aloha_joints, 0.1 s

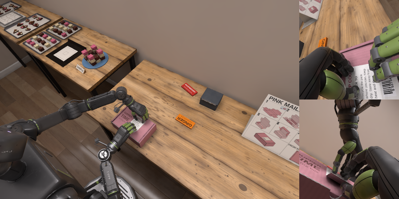R joints 9 11 -58 103 -74 -59 84, 471 2 899, 82 1 -57, 57 -1 82, 20, tips 15 30 123, 21 66 126, 4 64 125, -13 63 121, -28 65 110. L joints 56 12 -50 66 70 -72 -35, 547 -5 891, -9 -2 -100, -31 95 1, 28, tips 15 -24 124, 21 -69 125, 4 -66 124, -13 -70 122, -28 -72 110. Torso joints 457. Base. Camera 204 -459 1842, 43 43 -80, 63 -77 -8
[0.969, 0.204, -0.872, 1.144, 1.229, -1.260, -0.604, 0.30, 0.015, -0.024, 0.124, 0.021, -0.069, 0.125, 0.004, -0.066, 0.124, -0.013, -0.070, 0.122, -0.028, -0.072, 0.110, 0.157, 0.198, -1.017, 1.789, -1.299, -1.038, 1.458, 0.21, 0.015, 0.030, 0.123, 0.021, 0.066, 0.126, 0.004, 0.064, 0.125, -0.013, 0.063, 0.121, -0.028, 0.065, 0.110, 0.457, 0.000, 0.000, 0.000]

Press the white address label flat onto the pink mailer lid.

[0.959, 0.202, -0.878, 1.122, 1.226, -1.256, -0.617, 0.34, 0.015, -0.024, 0.125, 0.021, -0.070, 0.126, 0.003, -0.075, 0.128, -0.013, -0.070, 0.122, -0.028, -0.072, 0.110, 0.154, 0.199, -1.019, 1.791, -1.296, -1.039, 1.454, 0.32, 0.015, 0.019, 0.124, 0.021, 0.065, 0.125, 0.004, 0.065, 0.125, -0.013, 0.065, 0.121, -0.027, 0.068, 0.110, 0.457, 0.000, 0.000, 0.000]
